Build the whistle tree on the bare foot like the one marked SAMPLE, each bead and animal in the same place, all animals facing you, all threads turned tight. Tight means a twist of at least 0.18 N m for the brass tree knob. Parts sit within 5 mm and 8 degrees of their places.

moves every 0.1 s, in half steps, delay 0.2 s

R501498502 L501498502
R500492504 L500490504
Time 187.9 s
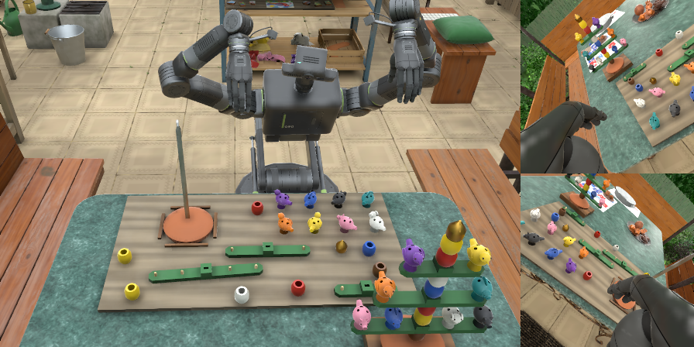C539 R494686568500600500507500400096t515488623i521606624m504606625r487607622l472604602e435689605 L604667554500600500493500600096t515512623i521394624m504394625r487393622l472396602e642678609

R501478509498500501500e500482504 L499476510497500499500e498482504
R500460512497500499500e498466508 L500458514e501466509
R501444513497500499500e498454508 L501444516e499452510
R499442510e504454502 L499442510498500501500e492452503
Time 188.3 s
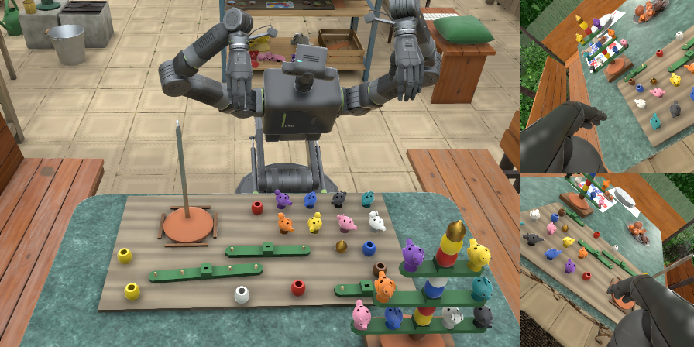C539 R494683569500600500507500400096t515488623i521606624m504606625r487607622l472604602e435687605 L604664554500600499493501600096t515512623i521394624m504394625r487393622l472396602e642676610

R501444502498500501500e507454500 L500444500e487454499
R501448497e506456501 L501450497e487456499
R502454499500500500500e504458502 L502456499e491458501
R501456502e504462502 L501456502e492460503
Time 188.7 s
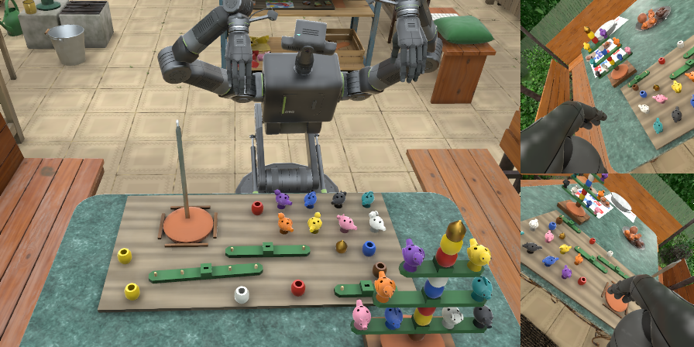C539 R494671571500600498507498400096t515488623i521606624m504606625r487607622l472604602e436677607 L604651556500600498493502600096t515512623i521394624m504394625r487393622l472396602e640665612

R501460502e502464503 L501460502e495462503
R500458500e502462503 L500458500e492462503
R500458500e503462505 L500458500e491460501
R502458499e503462505 L502460499502500499500e489462502
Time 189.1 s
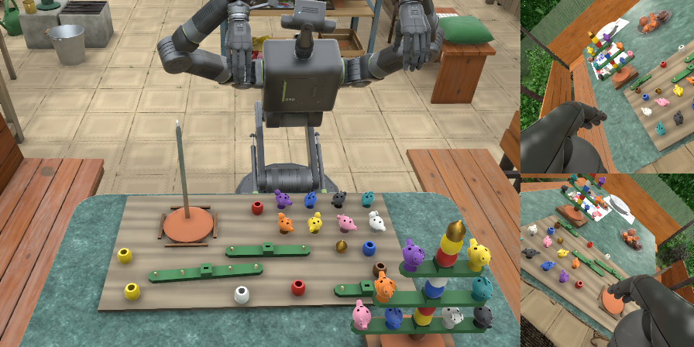C539 R494662570500600498507498400096t515488623i521606624m504606625r487607622l472604602e436668608 L604642556500600498493502600096t515512623i521394624m504394625r487393622l472396602e639657612

R501462497e505464504 L501464497e491464501
R500464496503500501500e504464502 L501466494e491466501
R500470496e502468503 L501472494e496470500
R501482494e501480502 L501484494501500502500e499482498
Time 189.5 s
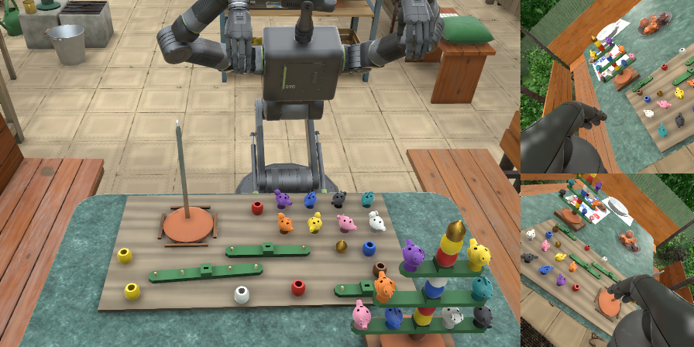C539 R494655570500600498507498400096t515488623i521606624m504606625r487607622l472604602e437660609 L604635556500600499493501600096t515512623i521394624m504394625r487393622l472396602e637649613

R502496496500500500500e501496497 L501496494
hold
hold
L500494504
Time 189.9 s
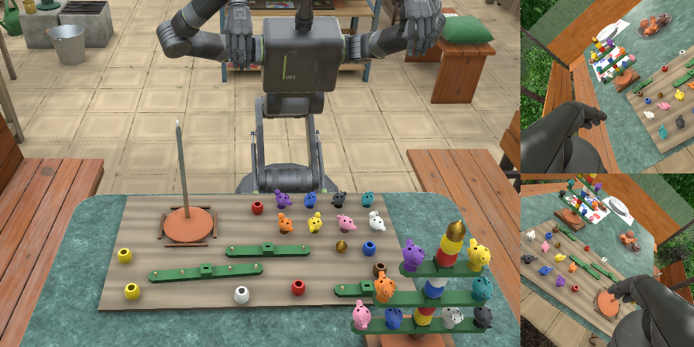C539 R494652568500600500507500400096t515488623i521606624m504606625r487607622l472604602e437656609 L604632554500600500493500600096t515512623i521394624m504394625r487393622l472396602e636645613

hold
hold
L500496504
Ri501500500r500487501l500497502
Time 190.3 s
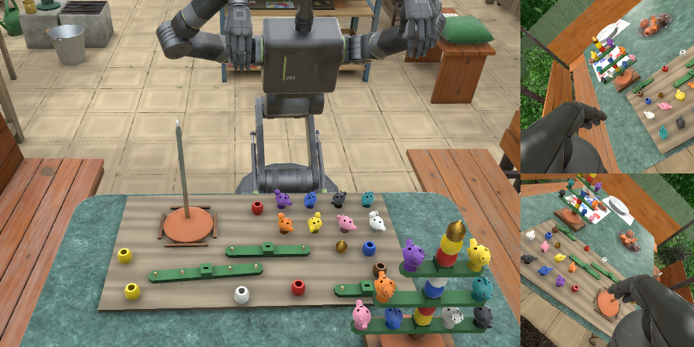C539 R494651568500600500507500400096t515488623i521606624m504606625r487607622l472604602e437656609 L604632554500600500493500600096t515512623i521394624m504394625r487393622l472396602e636645613

Ri502500500m501500500r500460494l502476507
Rm502500500r502439468l506444494
Ri502500500m502500500r503448451l507439465
Rr502475452l505461454
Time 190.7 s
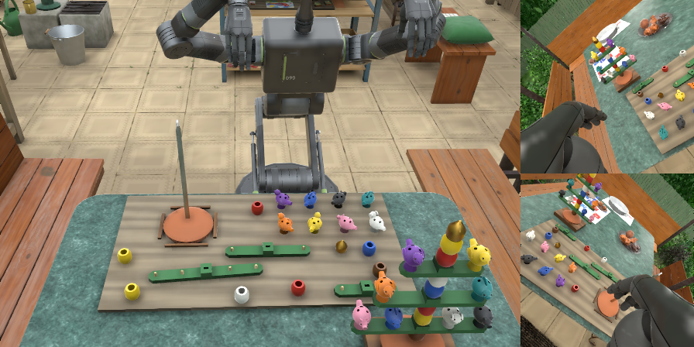C539 R494651568500600500507500400096t515488623i522605624m504606625r487579620l473590608e437656609 L604632554500600500493500600096t515512623i521394624m504394625r487393622l472396602e636645613

Rr501495473l502489464
Rl500500487
Rl501500497
Rr500500499l501500498
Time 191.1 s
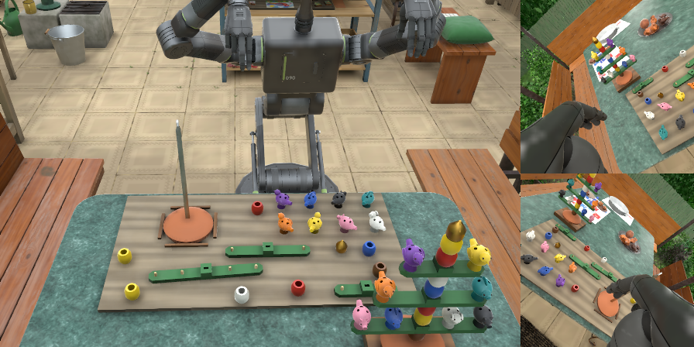C539 R494651568500600500507500400096t515488623i524605624m506606625r490540567l479538563e437656609 L604632554500600500493500600096t515512623i521394624m504394625r487393622l472396602e636645613

Li501500500r500513502l500503502
Li502500500m501500500r501546492l502524507
Lm502500500r502561468l506556494
Rl500501499 Li502500500r502551450l507561465
Lr501521456l504539454
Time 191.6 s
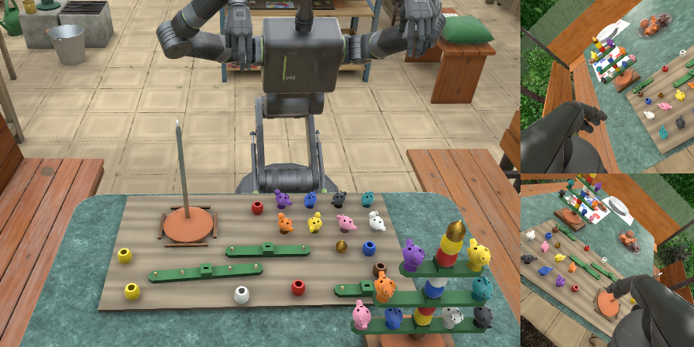C539 R494651568500600500507500400096t515488623i524605624m506606625r490540566l479538561e437656609 L604632554500600500493500600096t515512623i522395624m504394625r488410623l472402606e636645613

Lr501505475l502511464
Ll500500488
L502498503t500499500i500503501m500501500r501500495l501499494
L512512504499498503500t500494501i500510501m500507500e520508506
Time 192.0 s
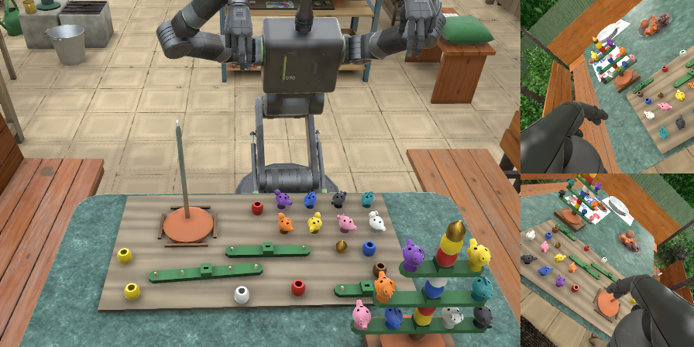C539 R494651568500600500507500400096t515488623i524605624m506606625r490540566l479539560e437656609 L604632554500600500493500600096t515512623i524395624m506394625r489459571l478462565e636645613

L528534506500498507500t500489501i500514501m500512500e552524519
L548558508497496511500t500485501i500512500m500512500e580536533
L560574509498494515500t500487500i500510500m500512500e593548546
L567584512499494517500t500488500i500509500m500512500e591560547
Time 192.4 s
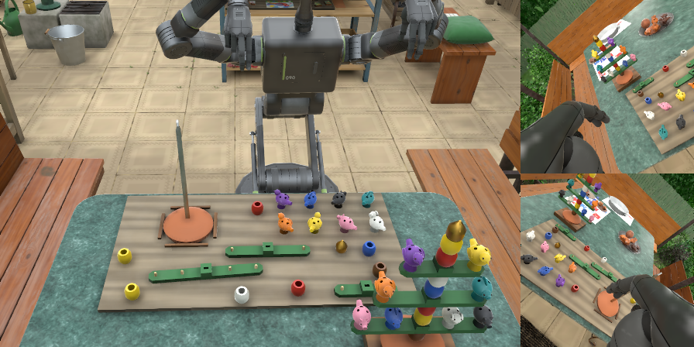C539 R494651568500600500507500400096t515488623i524605624m506606625r490540566l479539560e437656609 L606635554498600499492500600089t515506624i524405626m506400625r490460566l479461560e641647615

L564584512497496518500t500494500i500504500m500510500
L562584513497494518500t500495500i500504500m500505500
L562582513497494518500t500495500
L564582512497494518500t499500500i500500499
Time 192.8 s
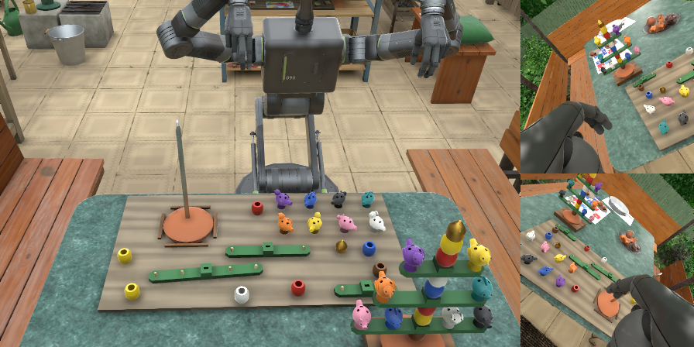C539 R495651568500600500507500400096t515488623i524605624m506606625r490540566l479539560e437656609 L617650556488599498489501599063t515492624i524415626m506414625r490460566l479461560e660659624

L563584510497494518500t500497500i500501500m500502500
L563584510497494518500t500501500m500501500
L561584511499494517500
L562584513499494517500t500501500
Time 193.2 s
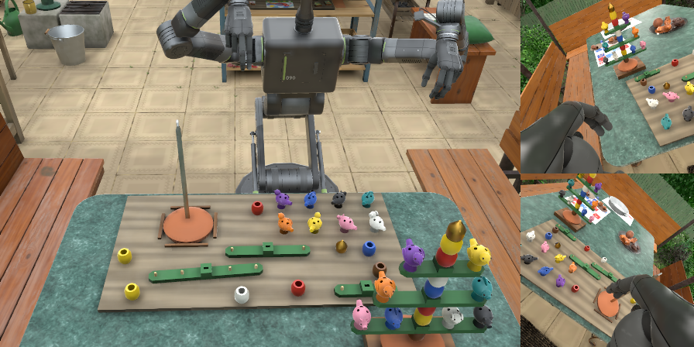C539 R495651568500600500507500400096t515488623i524605624m506606625r490540566l479539560e437656609 L629668557475597495484501599057t515489624i524417625m506417625r490460566l479461560e673674636

L563584510496494517500
L561582511496494517500
L561582511497494518500
L551570510498496515500
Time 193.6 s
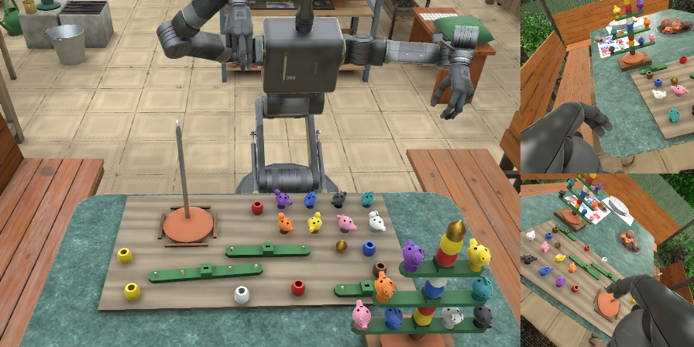C539 R495651568500600500507500400096t515488623i524605624m506606625r490540566l479539560e437656609 L644688559462592491479501598056t515489624i524418626m506418625r490460566l479461560e680685652

L540554508497496511500
L522530505
hold
L498498501500500500500
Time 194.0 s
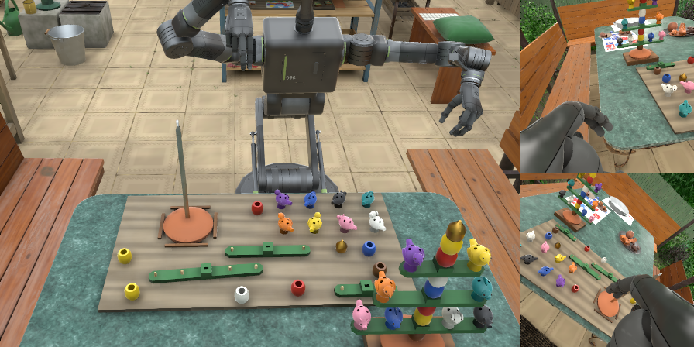C539 R495651569500600500507500400096t515488623i524605624m506606625r490540566l479539560e437656609 L655703561453587488476500597056t515489624i524418626m506418625r490460566l479461560e682689664

hold
hold
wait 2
L495494503
hold
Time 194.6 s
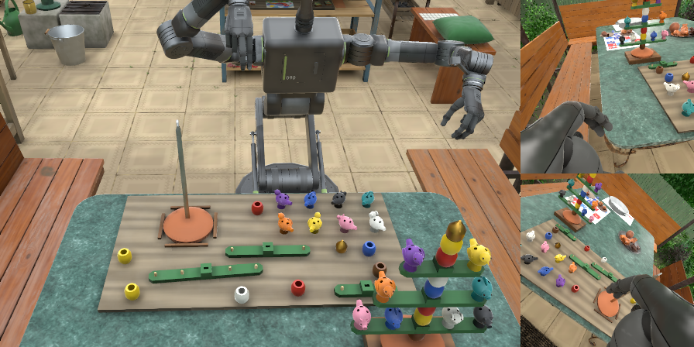C539 R495651568500600500507500400096t515488623i524605624m506606625r490540566l479539560e437656609 L656705561452587488476500597056t515489624i524418626m506418625r490460566l479461560e682689665

hold
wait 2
R501500502
R506502501501498494500
R513506501504496491500
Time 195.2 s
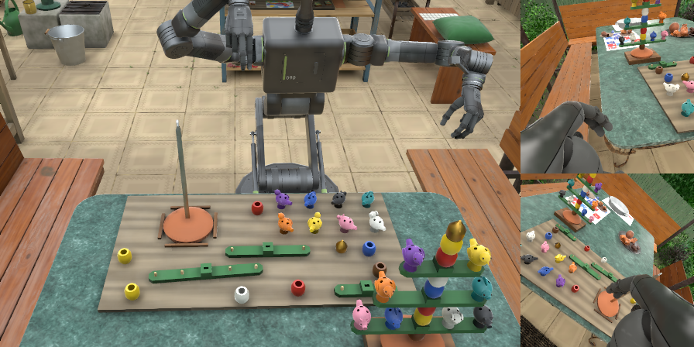C539 R495651568500600500507500400096t515488623i524605624m506606625r490540566l479539560e437656609 L655704561452587488476500597056t515489624i524418626m506418625r490460566l479461560e682689665

R520510502505494485500e496506500
R531516504507492481500e492508503
R538518507508490476500e489514502
R546520509512490471500e492518498
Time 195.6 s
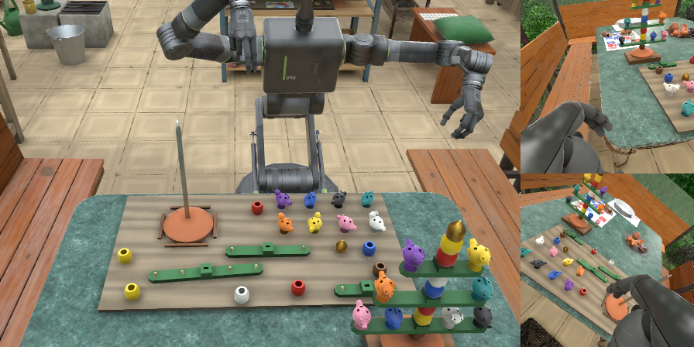C539 R499653568507600503511502401096t515488623i524605624m506606625r490540566l479539560e437657609 L655704561452587488476500597056t515489624i524418626m506418625r490460566l479461560e682689665

R552518512516490466500e492518498
R559516519519490459500e490520499
R564512526523490455500e488522500
R567508531530492450500e488524500
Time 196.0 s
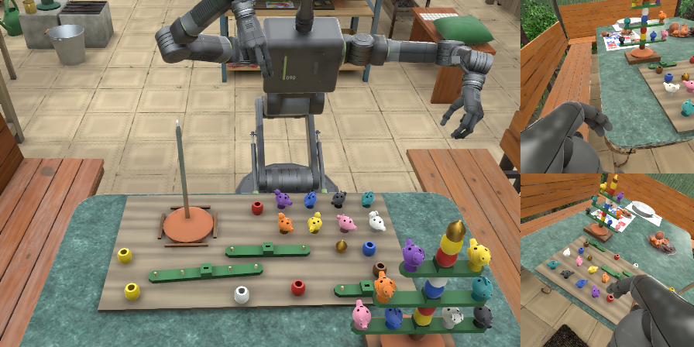C539 R508657570524596512518508402096t515488623i524605624m506606625r490540566l479539560e436660608 L655705561452587488476500597056t515489624i524418626m506418625r490460566l479461560e682689665

R566500534537494446500e485528502
R566490537543496440500e485530502
R561476537551500435500e483530506
R553460535560504434500e483530506
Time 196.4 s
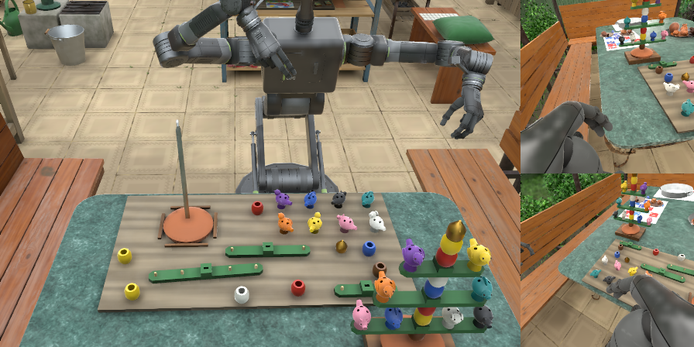C539 R526658578557574536529522407096t515488623i524605624m506606625r490540566l479539560e433665609 L655705561452587488476500597056t515489624i524418626m506418625r490460566l479461560e682689665

R543448527571508432500e482528509
R533436515581512430500e480532510
R517426497590516429500e484534508
R498420475602518429500e485536507
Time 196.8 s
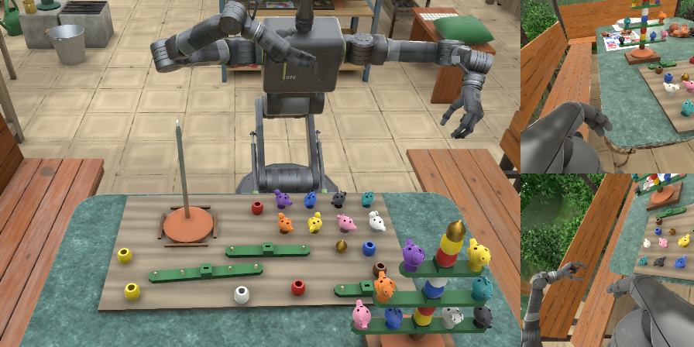C539 R538647585582519555542545421096t515488623i524605624m506606625r490540566l479539560e430670610 L655704561452587488476500597056t515489624i524418626m506418625r490460566l479461560e682688665

R482422452612518430500e482528513
R467436433619516430500e486528511
R453454414626514430500e486530511
R442478400628512429500e488530510
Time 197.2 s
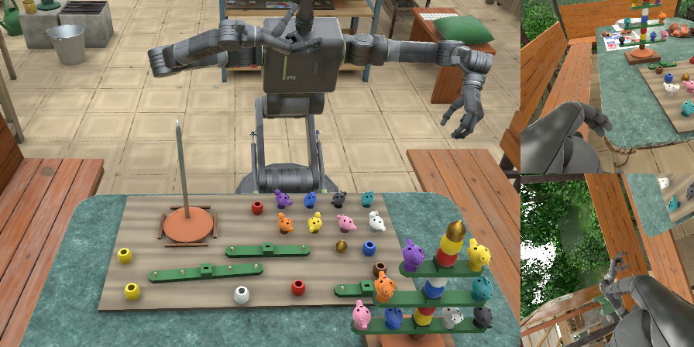C539 R537629577578444528563566458096t515488623i524605624m506606625r490540566l479539560e426677612 L655704561452587488476500597056t515489624i524418626m506418625r490460566l479461560e682689665

R433500393626512430500
R431524394625510429500
R430544404622508428500
R436566417620508427500
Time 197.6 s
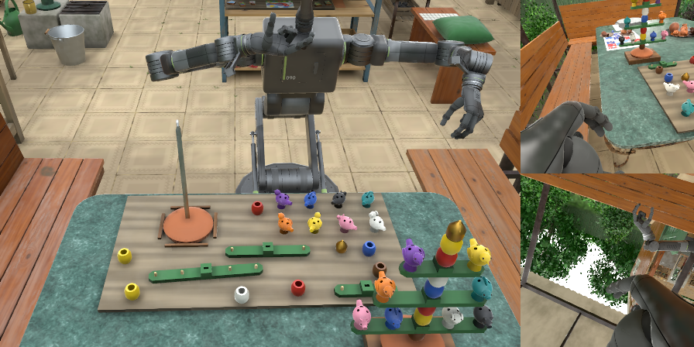C539 R524625553540421454590543505096t515488623i524605624m506606625r490540566l479539560e424682614 L655704561452587488476500597056t515489624i524418626m506418625r490460566l479461560e682689665

R440584431615510428500
R449600449612512430500
R454616465610514431500
R459624483608518432500
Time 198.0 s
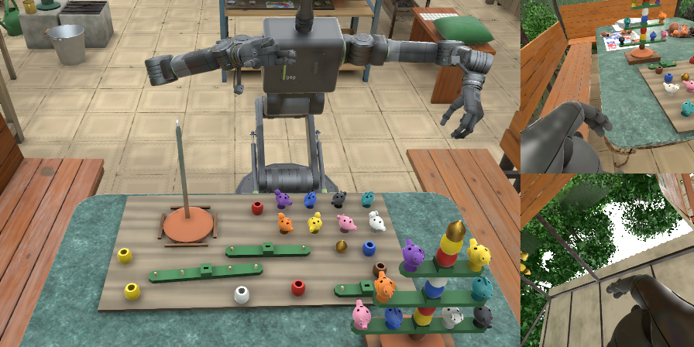C539 R510642534506474404598482511096t515488623i524605624m506606625r490540566l479539560e422686616 L655704561452587488476500597056t515489624i524418626m506418625r490460566l479461560e682689665

R463628497605522434500
R462624507602524436500
R466612517595524440500e499526503
R469596522588522445500e501530502
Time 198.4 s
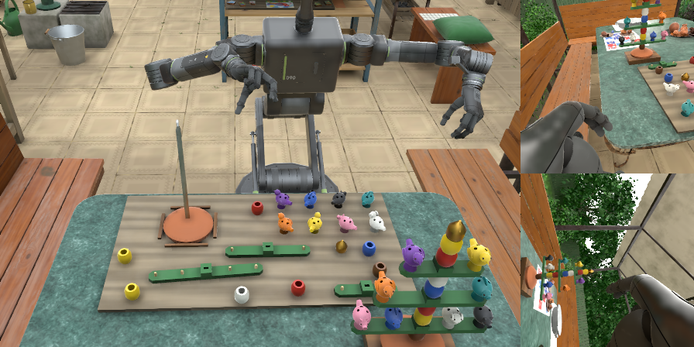C539 R502671531499549413577445468096t515488623i524605624m506606625r490540566l479539560e422691617 L655704561452587488476500597056t515489624i524418626m506418625r490460566l479461560e682689665

R477582527581522449500e503530501
R479566530573520454500e502526503
R484556534564516460500e500526504
R486544535559514466500e499524506
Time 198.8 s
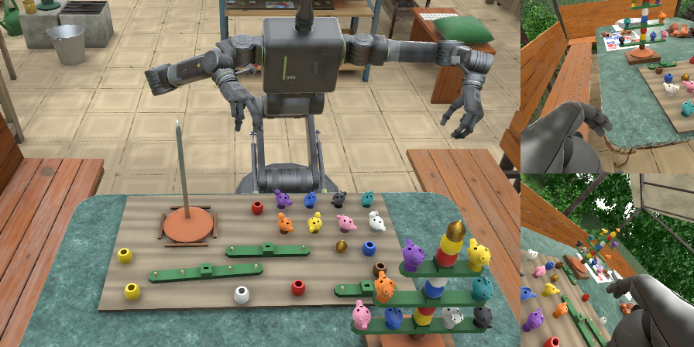C539 R497692537516588456548454425096t515488623i524605624m506606625r490540566l479539560e421696618 L655704561452587488476500597056t515489624i524418626m506418625r490460566l479461560e682689665

R490534532554512469500e501520502
R493524530547512473500e501518502
R493520530538510478500e500516504
R494514525532506483500e502512503
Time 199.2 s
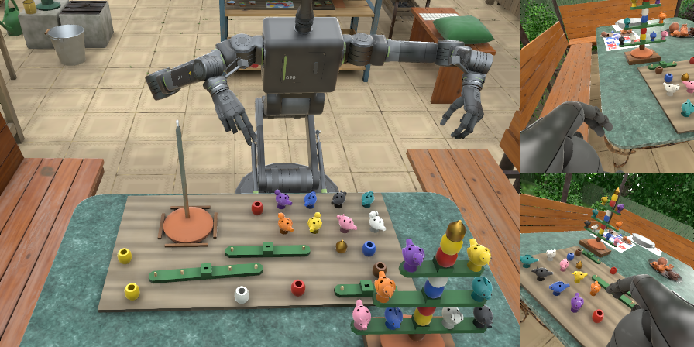C539 R495702545537593492531480407096t515488623i524605624m506606625r490540566l479539560e421701619 L655704561452587488476500597056t515489624i524418626m506418625r490460566l479461560e682689665

R494510520525504487500e501510502
R496506517518502491500
R499502510511502495500
hold
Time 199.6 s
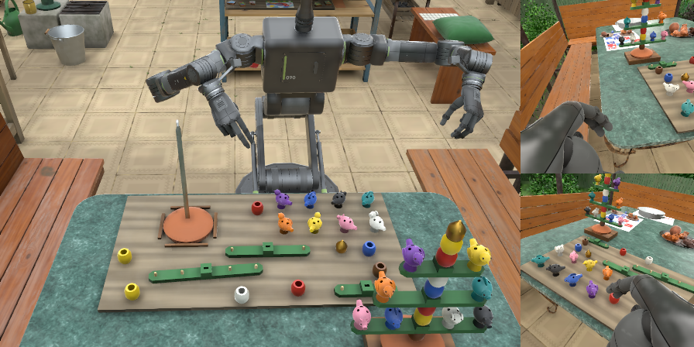C539 R495704550547588508525496403096t515488623i524605624m506606625r490540566l479539560e421704620 L655704561452587488476500597056t515489624i524418626m506418625r490460566l479461560e682688665

R499498503
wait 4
R498496504
hold
hold
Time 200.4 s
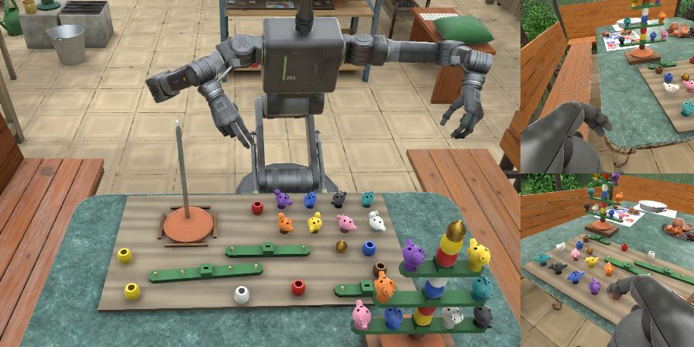C539 R495705551548587512524500403096t515488623i524605624m506606625r490540566l479539560e421704620 L655704561452587488476500597056t515489624i524418626m506418625r490460566l479461560e682689665

hold
B501499499
B506494497
B513485493
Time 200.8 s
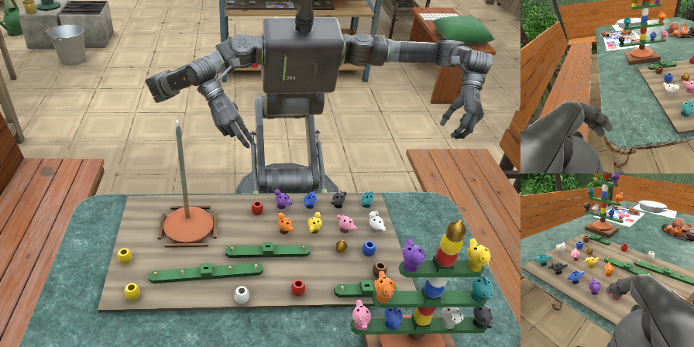C539 R495705551548587512524500403096t515488623i524605624m506606625r490540566l479539560e421704620 L655704561452587488476500597056t515489624i524418626m506418625r490460566l479461560e682689665

B521475488
B528467483
B534460479
B538455477
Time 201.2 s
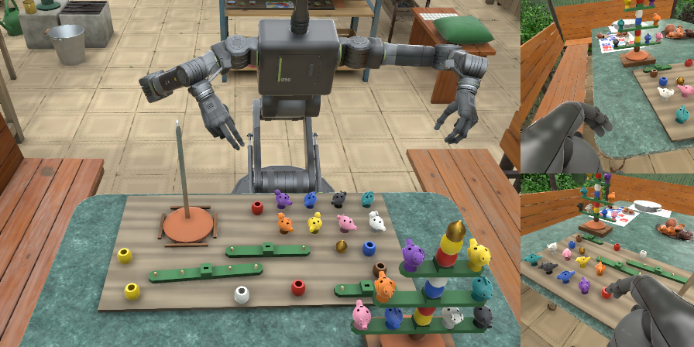C539 R485704546548587511522500402096t515488623i524605624m506606625r490540566l479539560e414704617 L646704552451587489478500598056t515489624i524418626m506418625r490460566l479461560e676689657

B541452476
B543450475
B543449474
B542450474
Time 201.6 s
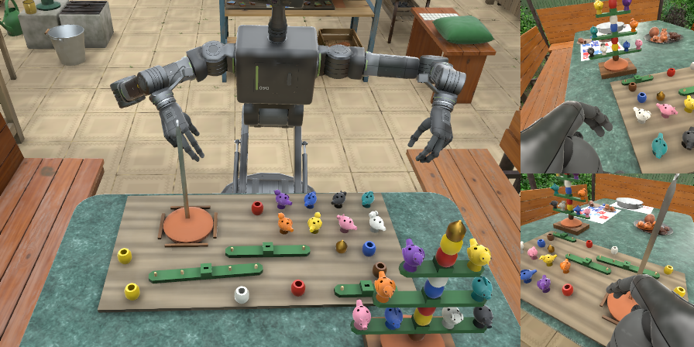C539 R456705533549587508515500401096t515488623i524605624m506606625r490540566l479539560e392704609 L617704527451587493485500599056t515489624i524418626m506418625r490460566l479461560e657689631

B540453476
B536457478
B530464482
B525471485
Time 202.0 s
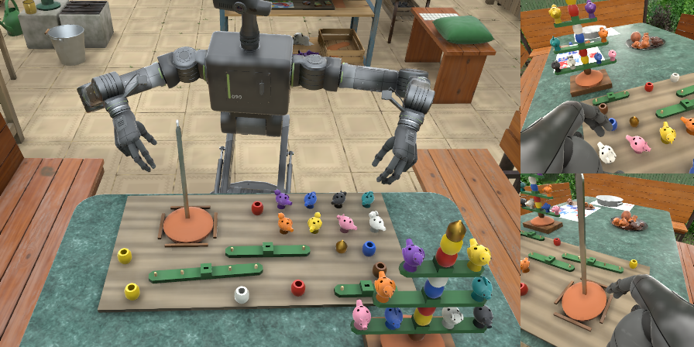C539 R429705522550587504509500400096t515488623i524605624m506606625r490540566l479539560e367704602 L589704506451587496491500600056t515489624i524418626m506418625r490460566l479461560e632689604

B518480490
B510489494
hold
hold
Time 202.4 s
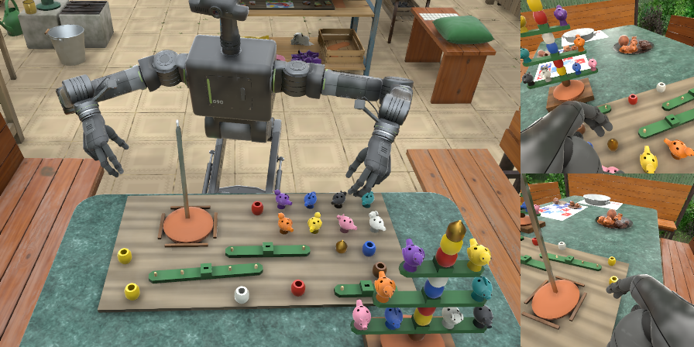C539 R408705515550586502504500400096t515488623i524605624m506606625r490540566l479539560e351704598 L567704492451587498496500600056t515489624i524418626m506418625r490460566l479461560e616689589

hold
hold
hold
hold
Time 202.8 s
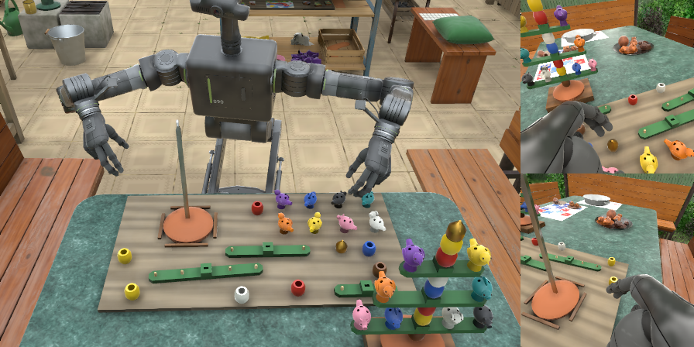C539 R409704516550587502504500400096t515488623i524605624m506606625r490540566l479539560e350704598 L568704492450587498496500600056t515489624i524418626m506418625r490460566l479461560e615689588

hold
hold
hold
hold
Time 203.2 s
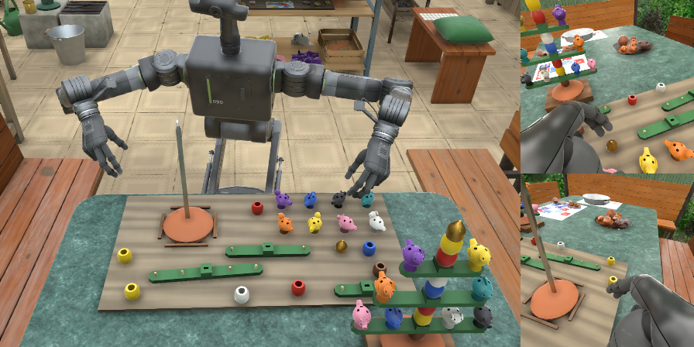C539 R408705515550587502504500400096t515488623i524605624m506606625r490540566l479539560e350704598 L568704491450587498496500600056t515489624i524418626m506418625r490460566l479461560e615689587

L510510486500492500500t500498500i500502500m501502500
L522526467500486500500t500495500
L533540451500478500500t500498500m500502500
L540550440500472500500t500495500i500503500m500503500
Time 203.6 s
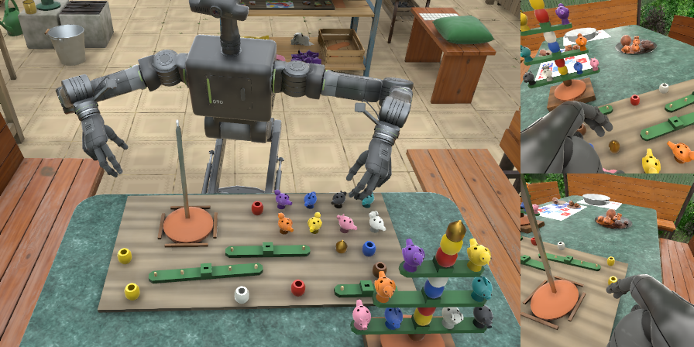C539 R408705515550587502504500400096t515488623i524605624m506606625r490540566l479539560e350704598 L569706490451587497493500600055t515488624i524419626m506419625r490460566l479461560e615689587

L542552436500470500500t500501500i500500499m499500500
L542552436498470501500i500499500
L544552435497470499500i500499500m500499500
L545554436499470498500
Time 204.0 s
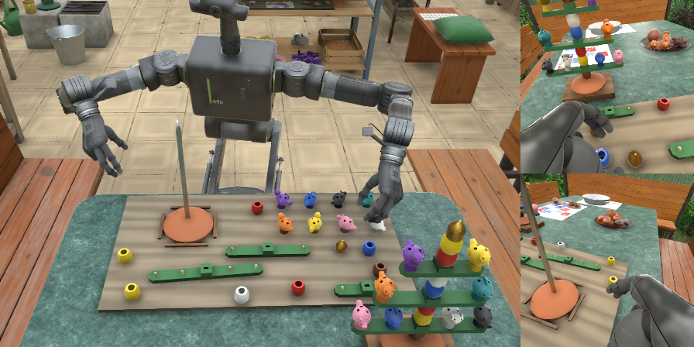C539 R408705515550587502504500400096t515488623i524605624m506606625r490540566l479539560e350704598 L577716476452587488474499597049t515485624i524421625m506420625r490460566l479461560e613691582

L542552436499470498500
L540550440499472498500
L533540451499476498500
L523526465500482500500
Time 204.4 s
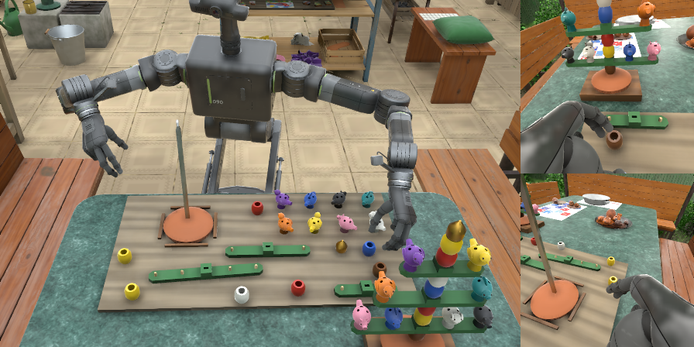C539 R408705515550587502504500400096t515488623i524605624m506606625r490540566l479539560e350704598 L586727464455587479457500590052t515487624i524420625m506420625r490460566l479461559e610694574

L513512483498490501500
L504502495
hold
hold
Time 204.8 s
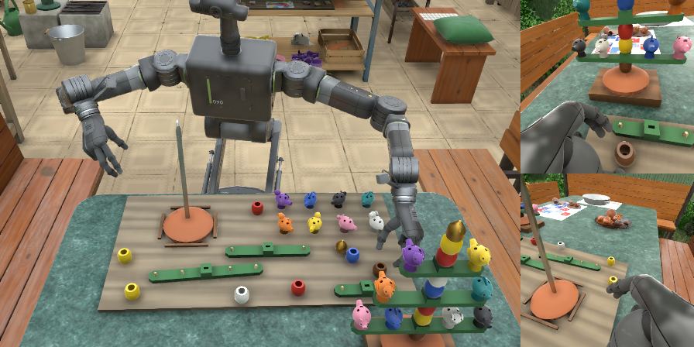C539 R408705515550587502504500400096t515488623i524605624m506606625r490540566l479539560e350704598 L591734456458587473446500584052t515487624i524420625m506420625r490460566l479461559e606697568

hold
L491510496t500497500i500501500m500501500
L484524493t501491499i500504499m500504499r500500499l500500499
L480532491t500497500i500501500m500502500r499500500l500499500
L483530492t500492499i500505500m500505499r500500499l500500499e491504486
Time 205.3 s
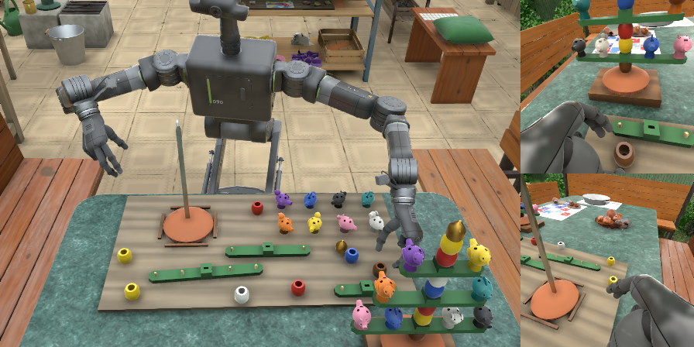C539 R408705515550587502504500400096t515488623i524605624m506606625r490540566l479539560e350704598 L590735455458586473446500584050t515485624i524420625m506420625r490460566l479461559e606697568

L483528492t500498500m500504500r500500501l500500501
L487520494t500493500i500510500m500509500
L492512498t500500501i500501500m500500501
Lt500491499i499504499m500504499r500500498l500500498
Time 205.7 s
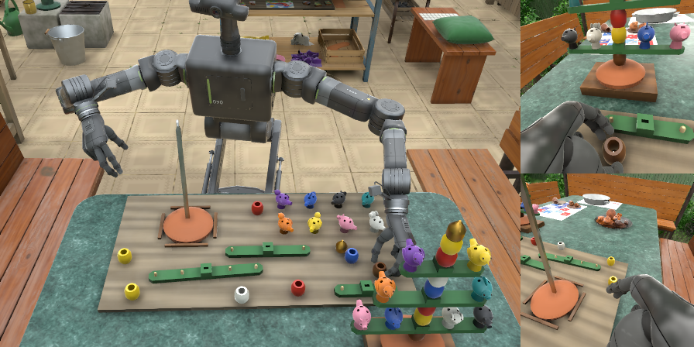C539 R408705515550587502504500400096t515488623i524605624m506606625r490540566l479539560e350704598 L587742453458587473446500584038t515478624i524426625m506426625r490460565l479461559e605698566

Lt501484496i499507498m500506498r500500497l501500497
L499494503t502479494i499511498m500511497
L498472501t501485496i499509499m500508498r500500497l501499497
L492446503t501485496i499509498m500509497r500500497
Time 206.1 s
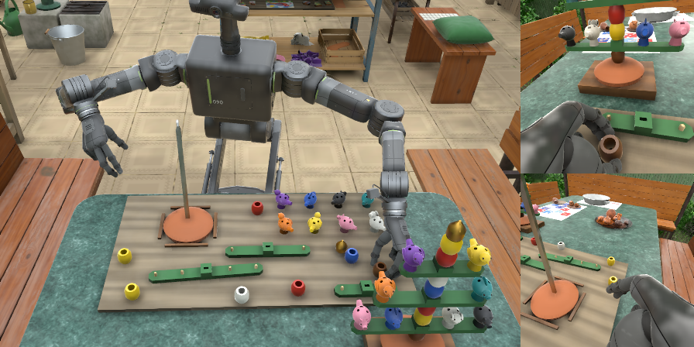C539 R408705515550587502504500400096t515488623i524605624m506606625r490540566l479539560e350704598 L586743453458586473446500584030t515474624i523429625m506429625r490460564l479461558e604699565

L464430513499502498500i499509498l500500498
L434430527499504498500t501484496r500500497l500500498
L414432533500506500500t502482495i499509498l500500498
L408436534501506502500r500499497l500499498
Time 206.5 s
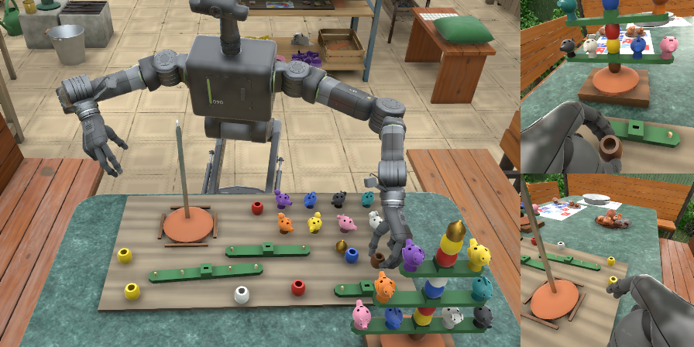C539 R408705515550587502504500400096t515488623i524605624m506606625r490540566l479539560e350704598 L582733454458587473447501585028t515473624i523430625m507430625r490460561l479460555e605697566

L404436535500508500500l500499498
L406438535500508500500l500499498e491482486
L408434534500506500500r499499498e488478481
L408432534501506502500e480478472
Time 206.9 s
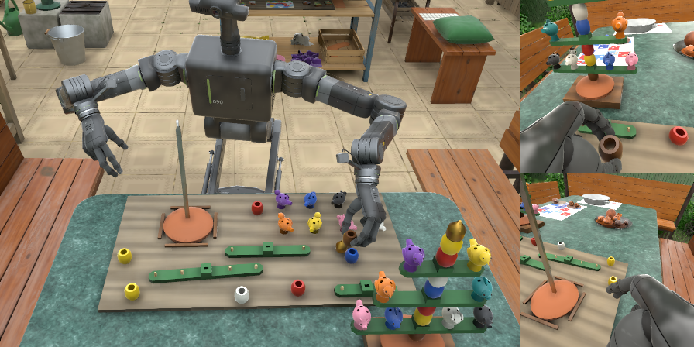C539 R408705515550587502504500400096t515488623i524605624m506606625r490540566l479539560e350704598 L563720461457587475450501587028t515473624i523430625m507430624r490459558l478459552e605694566

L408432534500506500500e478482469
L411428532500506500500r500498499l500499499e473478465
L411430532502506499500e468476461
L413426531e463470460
